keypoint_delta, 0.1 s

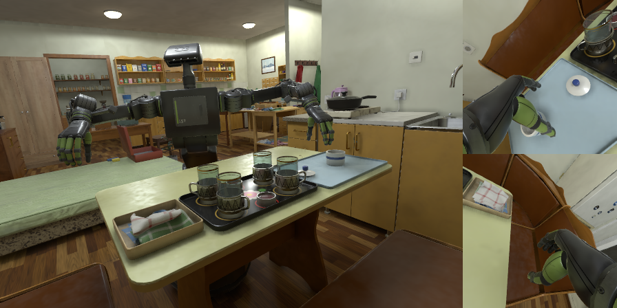R -507 173 779, 1 99 -14, 13 -14 -98, 60, tips 15 10 125, 21 84 125, 4 85 126, -12 84 122, -28 87 109. L 342 202 984, -1 100 1, -39 -1 92, 96, tips 15 9 124, 24 -102 125, 7 -102 125, -10 -40 66, -22 -39 59. Base. Camera 328, -2 23 97, 100 7 0

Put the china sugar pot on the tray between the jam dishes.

R500500500500501504501500495t500500500i500500500m500500500r500500500l500500500 L537508517497501502506499496t500500500i500500500m500498500r500500500l500500500 B500500500
